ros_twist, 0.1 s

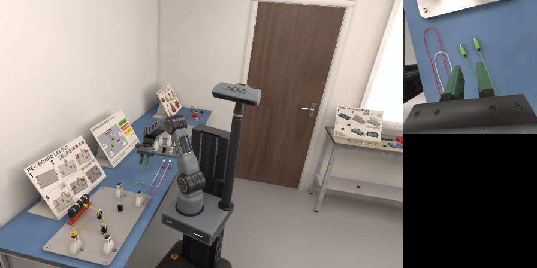R -32 -395 118, 51 14 -85, 27 -96 0, 24. Base. Camera 1106 553 987, -82 -40 -41, -47 88 7

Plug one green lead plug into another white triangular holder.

twist: {linear: {x: 0.032, y: 0.044, z: -0.118}, angular: {x: 0.13, y: -0.40, z: 0.58}}
gripper: {position: 0.024}
cmd_vel: {linear: {x: 0.000, y: 0.000}, angular: {z: 0.00}}
